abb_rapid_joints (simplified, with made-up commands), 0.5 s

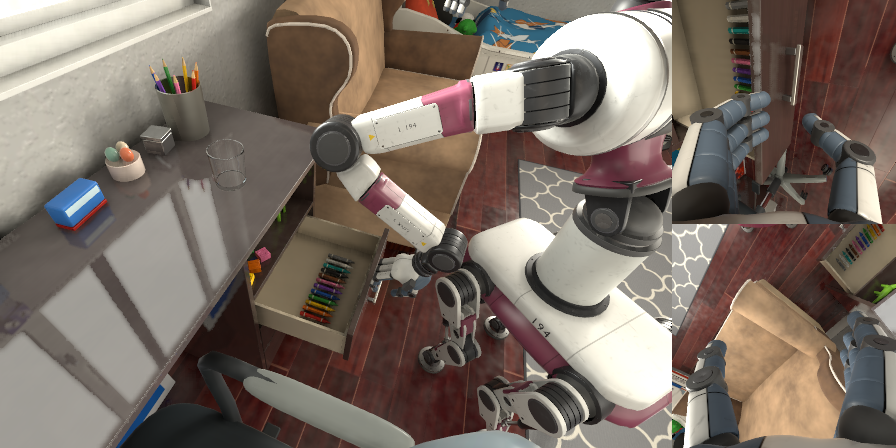R joints 169 2 79 82 138 91 165, 520 76 702, 0 0 -100, 0 100 0, 126, tips 0 -75 145, 23 74 147, 0 74 147, -23 74 147. L joints 91 51 6 132 -21 89 4, 232 399 141, 37 25 -89, -64 -63 -44, 35, tips 0 30 145, 23 -23 145, 0 -23 145, -23 -24 145. Torso joints 47. Camera -183 797 905, 62 -35 -70, -43 -90 6
T_ROB_R: MoveAbsJ [169.4,2.1,79.2,81.6,138.4,90.6,164.9], v10, fine, tool0;
T_ROB_R: g_MoveTo 126.1;
T_ROB_R: Set_thumb [0.0,-75.3,145.1];
T_ROB_R: Set_index [23.0,73.6,146.7];
T_ROB_R: Set_middle [0.0,73.6,146.7];
T_ROB_R: Set_ring [-23.0,73.6,146.7];
T_ROB_L: MoveAbsJ [91.4,50.8,6.5,132.0,-21.5,89.0,4.2], v10, fine, tool0;
T_ROB_L: g_MoveTo 35.5;
T_ROB_L: Set_thumb [0.0,29.7,144.7];
T_ROB_L: Set_index [23.0,-23.0,145.0];
T_ROB_L: Set_middle [0.0,-23.4,145.4];
T_ROB_L: Set_ring [-23.0,-24.0,145.4];
Set_torso [47.0];

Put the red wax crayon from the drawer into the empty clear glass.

T_ROB_R: MoveAbsJ [169.5,2.1,79.3,81.5,138.4,90.7,165.0], v10, fine, tool0;
T_ROB_L: MoveAbsJ [125.4,51.4,-28.4,125.1,-41.8,55.9,25.3], v300, fine, tool0;
T_ROB_L: g_MoveTo 39.6;
T_ROB_L: Set_thumb [0.0,29.7,144.8];
T_ROB_L: Set_index [23.0,-27.4,146.3];
T_ROB_L: Set_middle [0.0,-27.3,146.4];
T_ROB_L: Set_ring [-23.0,-27.4,146.4];
Set_torso [46.2];
